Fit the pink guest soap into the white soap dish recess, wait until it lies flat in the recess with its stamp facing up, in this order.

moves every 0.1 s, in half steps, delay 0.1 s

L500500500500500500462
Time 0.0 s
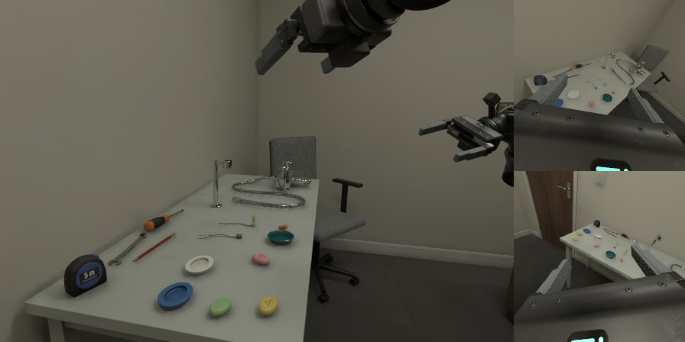C512 R610523437405523479471456585110e710547484 L511487371457536583587492549110e556492261

L499512506498504500500
L495530517496512501500
L492556530494522501500
L488578539493528504500
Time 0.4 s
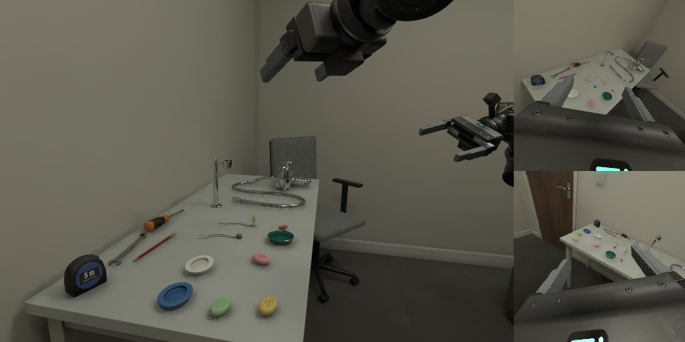C512 R610522437405523479471456585110e710547484 L510491373461537584590494544082e556492262

L485596548489534504500
L486606552487540505500
L484612554487542505500
L484612554487542505500
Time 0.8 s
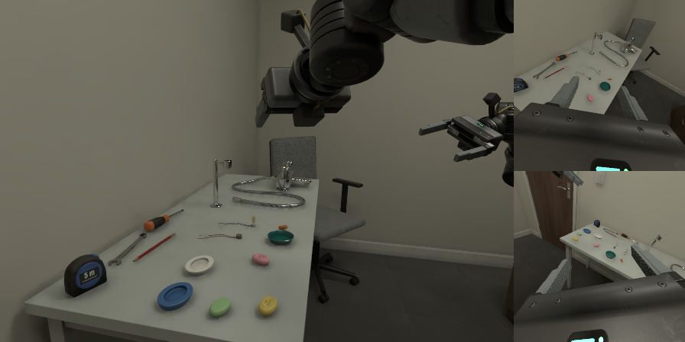C512 R610523437405523479471456585110e710547484 L507513384485544588599499517072e549495269

L484612554489540504500
L484612554486540503500
L484612552486540503500
L484612552487542505500
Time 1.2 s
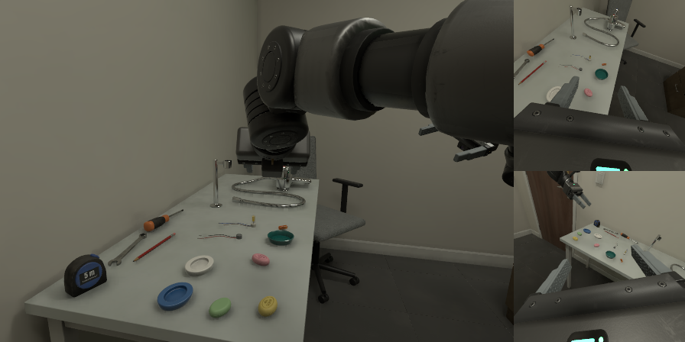C512 R609523437405523479471456585110e710547484 L504533393506551586600502492072e540498279

L484614552487542505500
L484610550487540505500e450538626
L484610550487540505500e458530645
L483606548487538505500
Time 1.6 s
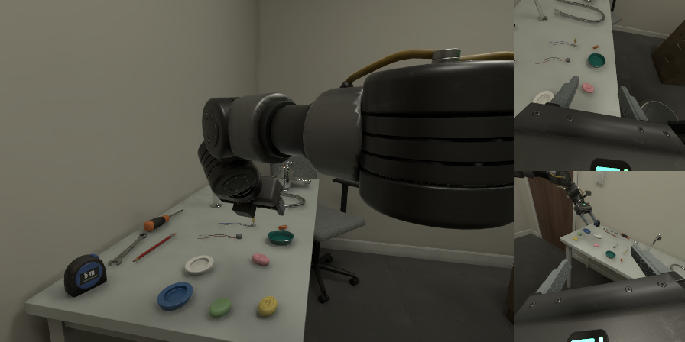C512 R609523437405523479471456585110e710547484 L501557404529558576593502463072e529507303

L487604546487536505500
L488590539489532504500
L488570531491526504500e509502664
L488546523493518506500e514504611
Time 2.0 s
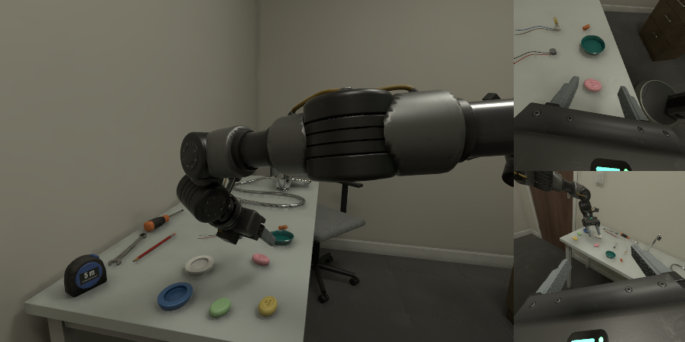C512 R609523437405523479471456585110e710547484 L498576412545564562581500441072e524510338

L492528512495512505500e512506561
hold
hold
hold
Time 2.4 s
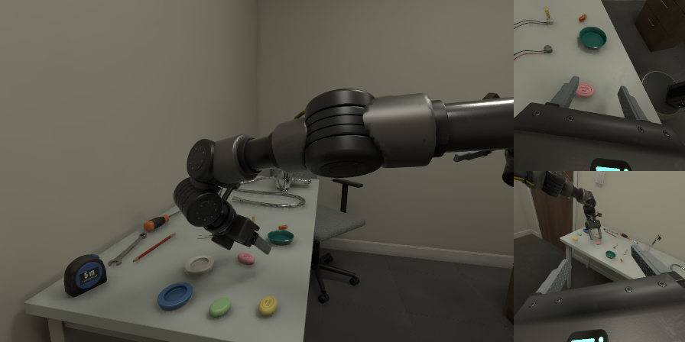C512 R609523437405523479471456585110e710547484 L497581415548567557576500435072e526511353

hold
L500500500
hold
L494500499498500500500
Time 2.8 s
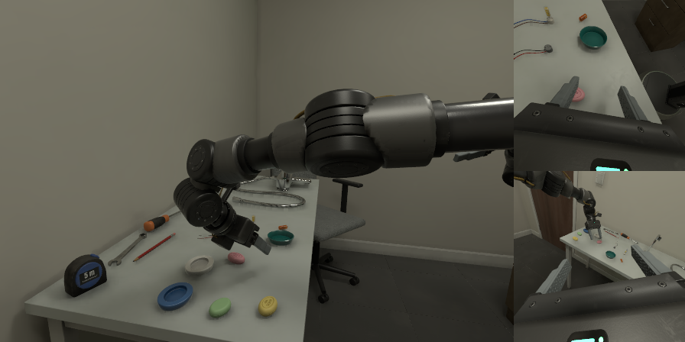C512 R609523437405523479471456585110e710547484 L497581415548567557576500435072e526511353

L478502502493498506500e506498521
L458502506486498511500e512498540
L442502506481496516500e521512563
L438500506481496516500e525530564
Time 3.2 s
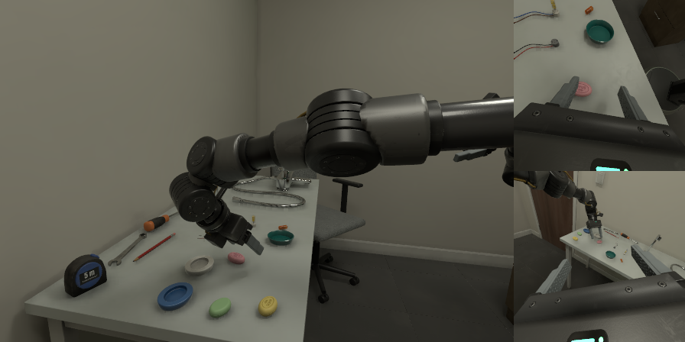C512 R609523437405523479471456585110e710547484 L491582415544573553577500436072e527511358

L448500506485498515500
L468500504490500510500
hold
L494500501
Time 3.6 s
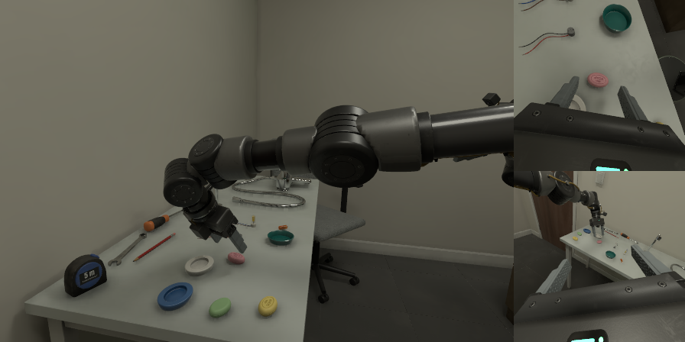C512 R609523437405523479471456585110e710547484 L482582416537581545577500437072e531516367

L498500500500498500500
hold
hold
L505508505500500500496
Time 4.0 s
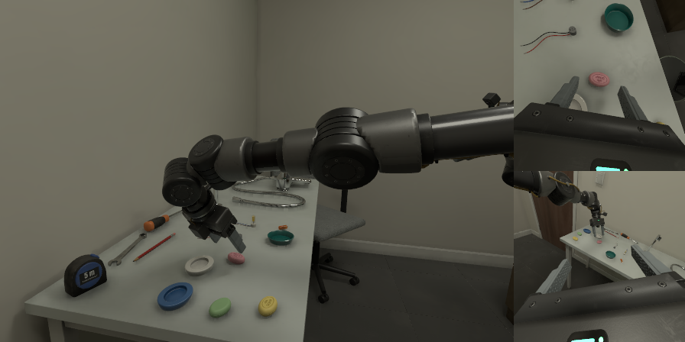C512 R609523437405523479471456585110e710547484 L482582416537581546578500437072e532517368

L511516514e500498502
L518524521500502500500e498492500
L519528523
L516530519
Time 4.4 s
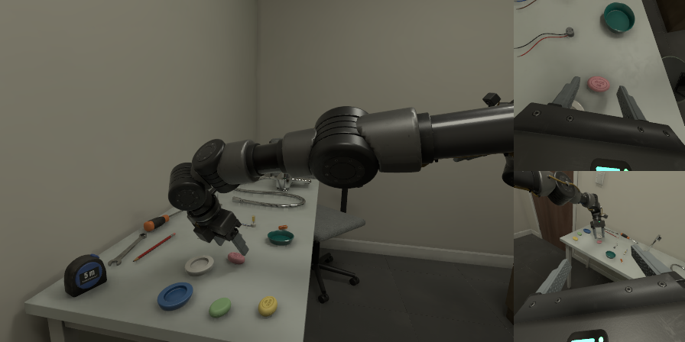C512 R609523437405523479471456585110e710547484 L485586420537581545577500437068e532517368

L511530514
L506522507
L502516502
hold
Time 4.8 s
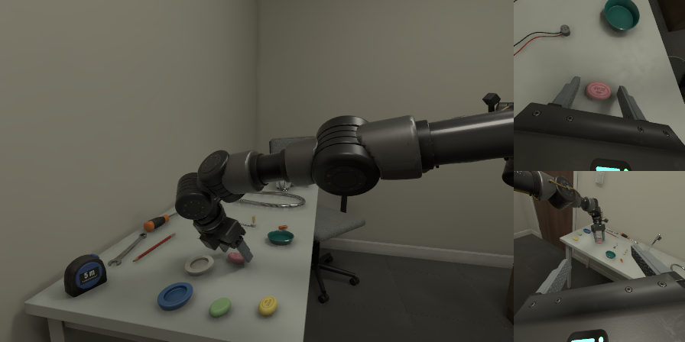C512 R609523437405523479471456585110e710547484 L486591422537581545577500437068e533521369

hold
hold
L500500500500500500476
hold
hold
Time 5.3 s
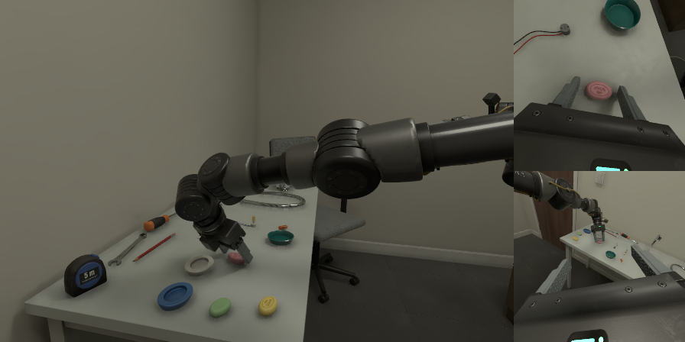C512 R609523437405523479471456585110e710547484 L486591422537581545577500437066e533521369

hold
hold
hold
L500492500500500500495
L498478498
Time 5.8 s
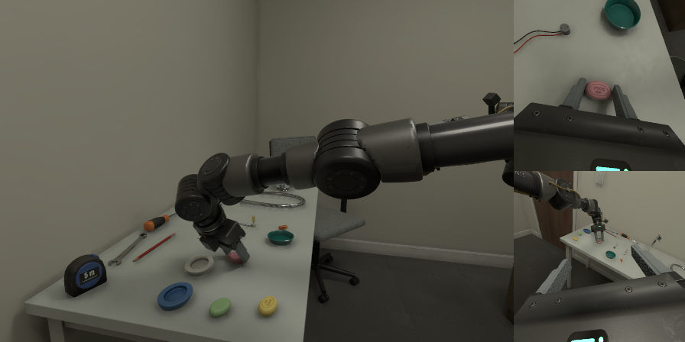C512 R609523437405523479471456585110e710547484 L486591422537581545577500437049e533522369

L493468497500492502500
L491464494500478500500e478440472
L490468492500462500500
L489472488500448498500
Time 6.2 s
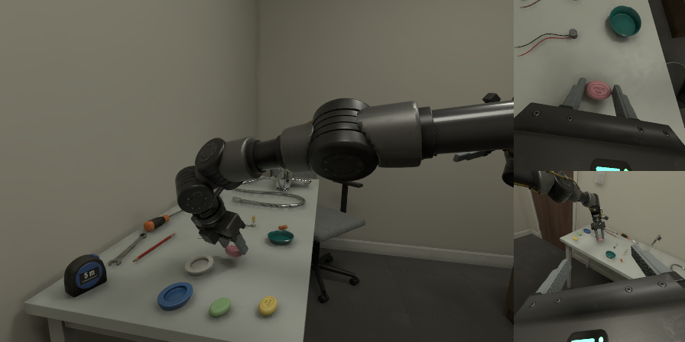C512 R610523437405523479471456585110e710547484 L485586421532581549584500445049e531514366

L487474486498442498500
L483476487498438500500
L482480489500436502500
L480482490502434502500
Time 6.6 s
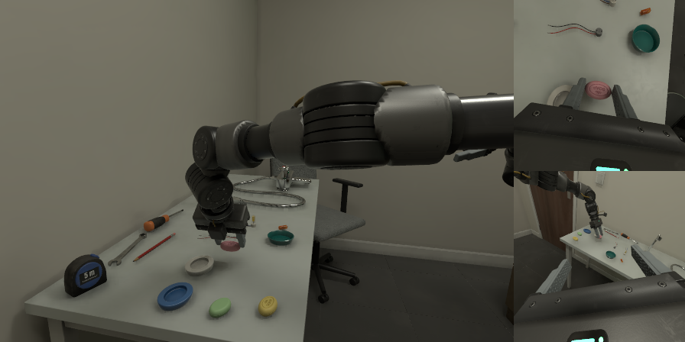C512 R609523437405523479471456585110e710547484 L482581418510582557599500483049e524508344

L482486489502436500500e501502426
L481492487500436500500
L483496487500436500500
L485498487500436500500
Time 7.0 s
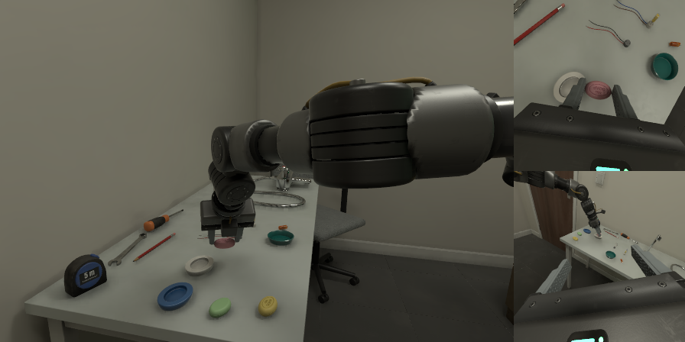C512 R609523437405523479471456585110e710547484 L478579416484581556596500528049e524509328

L485498487500436500500
L485502485500436500500
L485504487500436500500
L485506485500436500500
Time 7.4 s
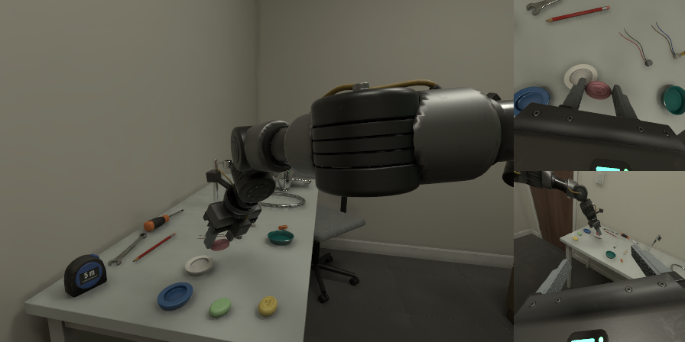C512 R609523437405523479471456585110e710547484 L475579413461581543574500567049e524510326

L487506486500440500500
L490508490498448500500
L493508493498460500500
L495506495498472500500
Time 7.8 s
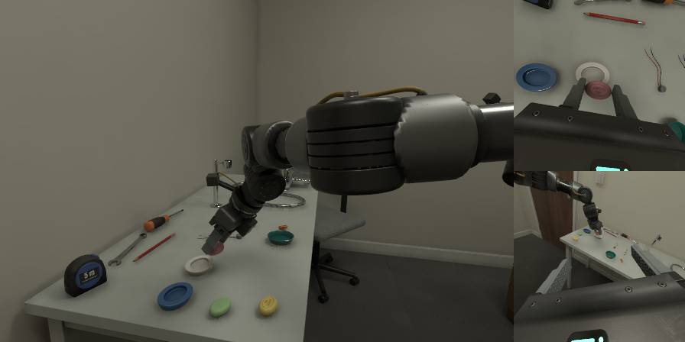C512 R609523437405523479471456585110e710547484 L472580411447581525542500591049e524511333

L497504495500482500500
hold
hold
hold
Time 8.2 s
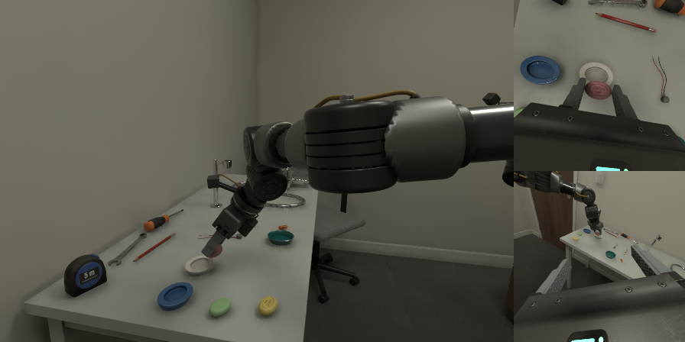C512 R609523437405523479471456585110e710547484 L472581410445581519532500595049e524512337

L488504502500498500500
L475508505
L465512507500498500500
L463514508500498500500
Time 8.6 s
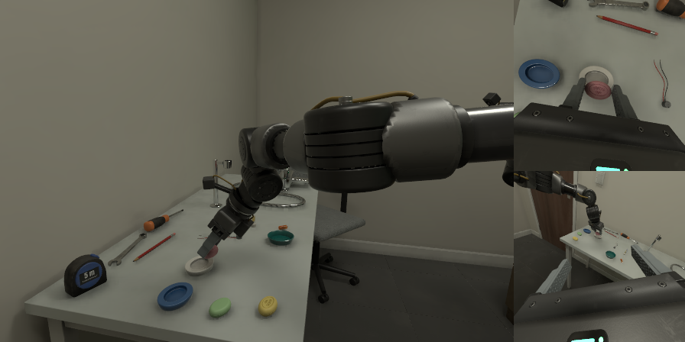C512 R609523437405523479471456585110e710547484 L467582411445581518531500595049e524513340

L469518506
L480522502500498502500
L490522500
L496518501
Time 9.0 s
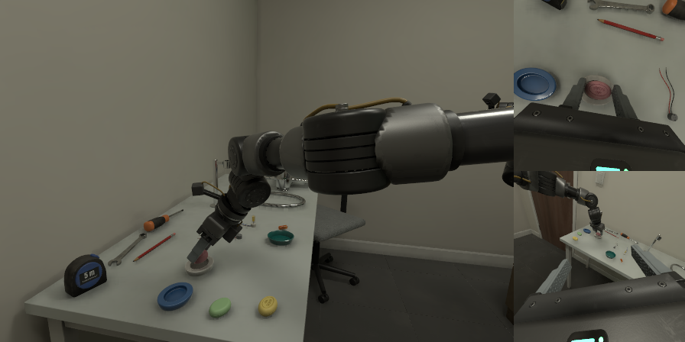C512 R609523437405523479471456585110e710547484 L463586412444581518530500595049e525514343

L500514500
L500510500
L500506500
hold
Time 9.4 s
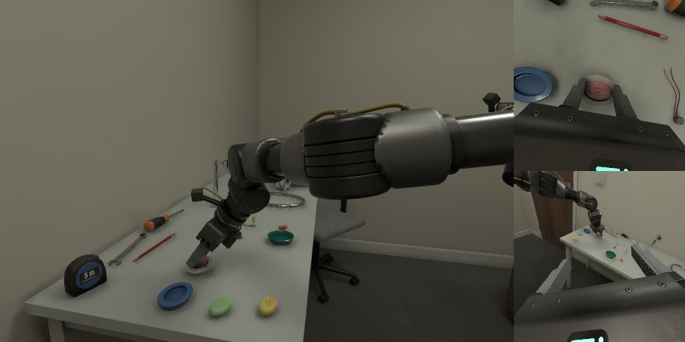C512 R609523437405523479471456585110e710547484 L462589411444581518530500595049e525516344

hold
hold
L502498500500500500525
hold
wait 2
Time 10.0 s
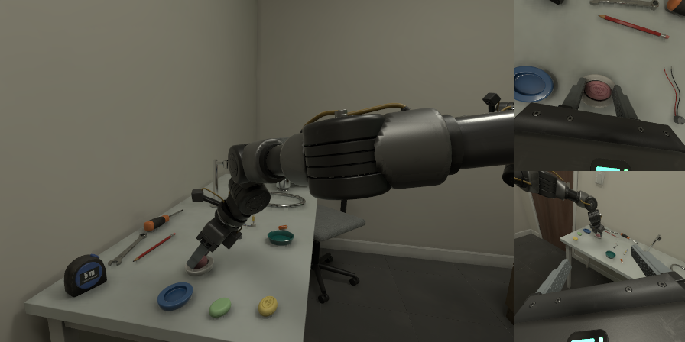C512 R609523437405523479471456585110e710547484 L463589412444581518530500595057e525516344

L500500500
hold
L500494500e498490502
L500484500
L504468499
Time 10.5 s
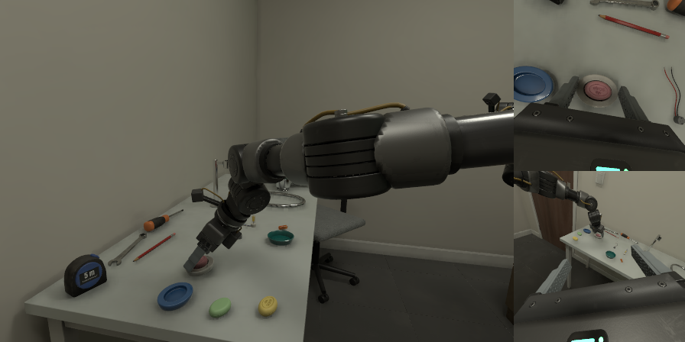C512 R609523437405523479471456585110e710547484 L463589412444581518530500595074e525516344

L507452496
L519436492
L534422489
L548418484
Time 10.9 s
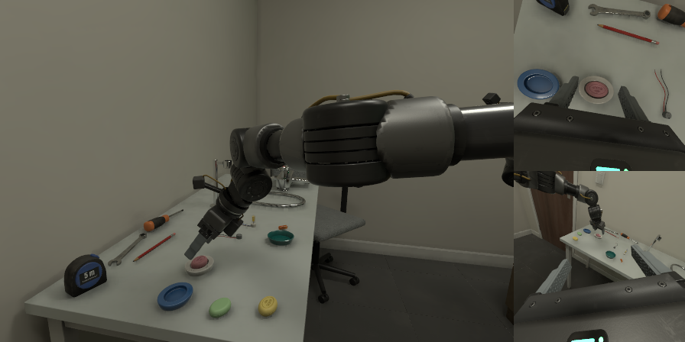C512 R609523437405523479471456585110e710547484 L464580411444581518530500595074e524511342

L550424484
L546434485
L536450489e498472488
L525468491e501474494
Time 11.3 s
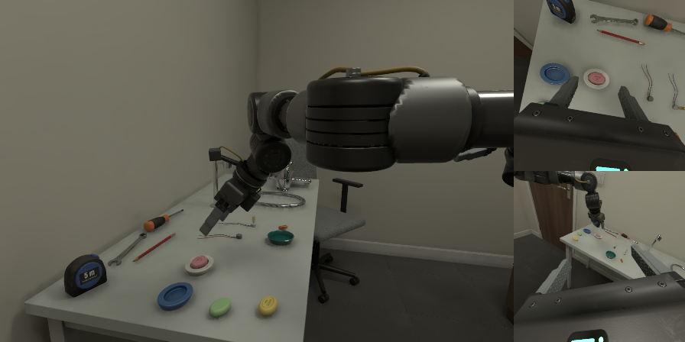C512 R610523437405523479471456585110e710547484 L474565408444581518530499595074e524505336

L511486496
L504496499
hold
hold
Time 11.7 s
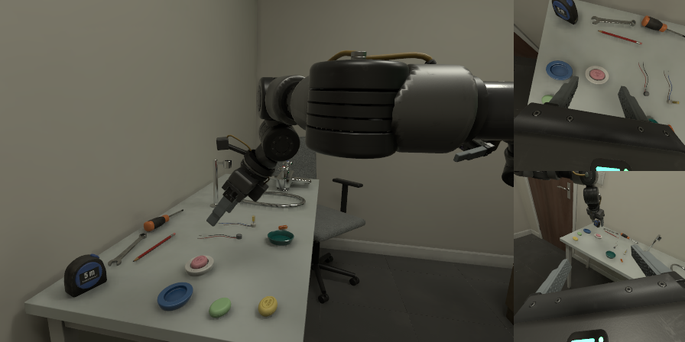C512 R609523437405523479471456585110e709547484 L477560407444581518530500595074e524501335

hold
hold
hold
hold
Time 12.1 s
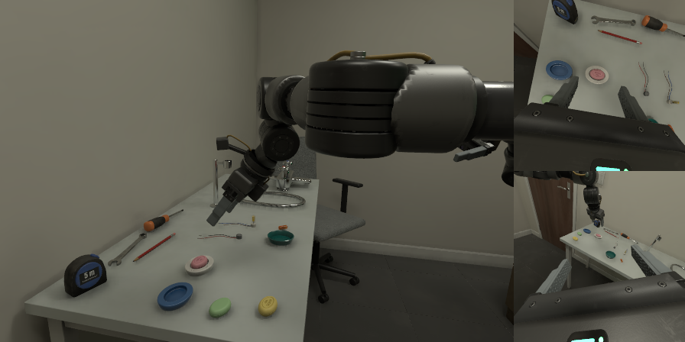C512 R610523437405523479471456585110e709547484 L477560407444581518530500595074e524501335

hold
hold
hold
hold
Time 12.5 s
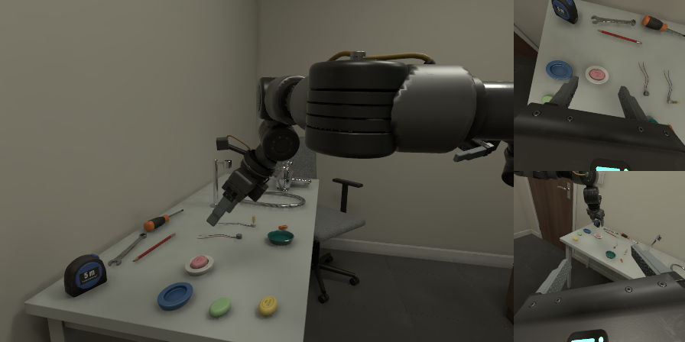C512 R609523437405523479471456585110e709547484 L477560407444581518530500595074e524501335

hold
hold
hold
hold
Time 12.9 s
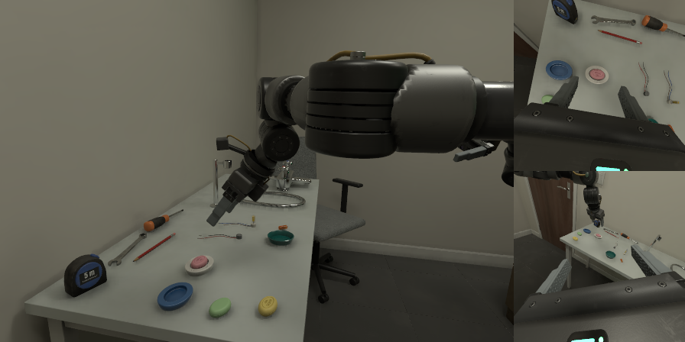C512 R609523437405523479471456585110e709547484 L477561407444581518530500595074e524501335

hold
hold
hold
hold
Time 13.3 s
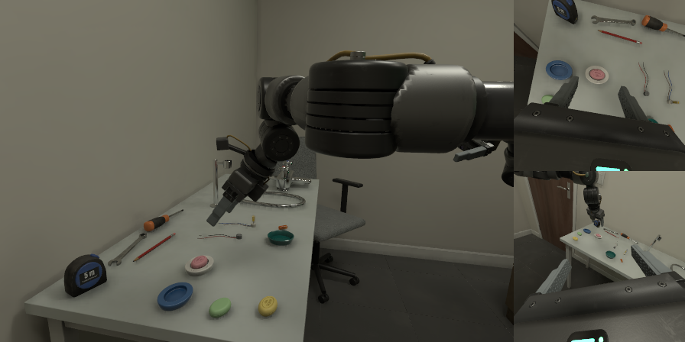C512 R609523437405523479471456585110e709547484 L477561407444581518530500595074e524501335

done
